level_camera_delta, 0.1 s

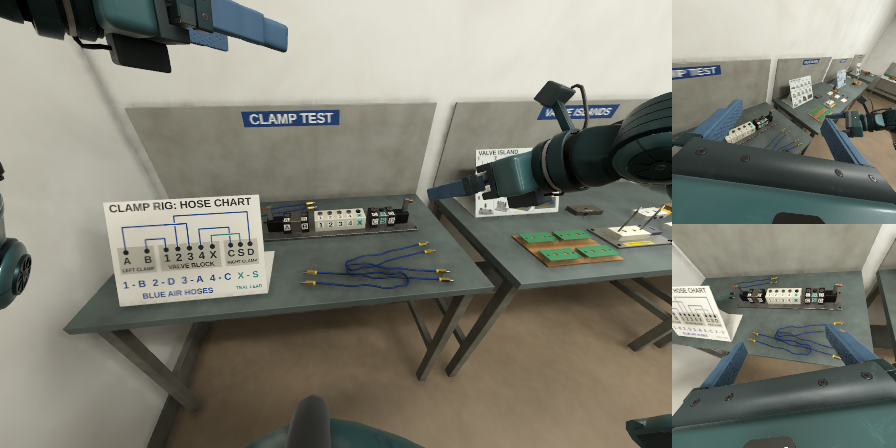R 218 174 354, -34 58 74, 91 0 42, 110. L -103 -22 317, 66 18 73, 74 3 -67, 110. Base. Camera 579, 0 58 81, 100 0 0

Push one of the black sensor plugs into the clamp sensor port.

R500500500 L500500500 B503499504
